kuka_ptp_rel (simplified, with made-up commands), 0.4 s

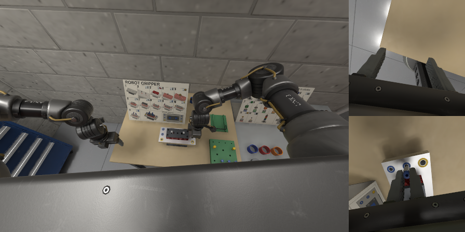R joints 75 18 -116 109 -65 -23 97, 385 -140 107, 0 0 -100, -99 14 0, 11. L joints 82 49 -122 127 -60 -27 -17, 336 317 151, 0 0 -100, 0 -100 0, 76. Torso joints 914. Base. Camera 117 -4 794, 51 -3 -86, -6 -100 0

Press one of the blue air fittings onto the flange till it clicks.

R: PTP_REL {A1 -1.03, A2 -0.07, A3 -0.27, A4 -1.40, A5 0.84, A6 -0.52, A7 -1.35}
R: GRIP(0.0)
L: PTP_REL {A1 -0.01, A2 0.04, A3 -0.01, A4 0.05, A5 0.01, A6 -0.05, A7 -0.01}
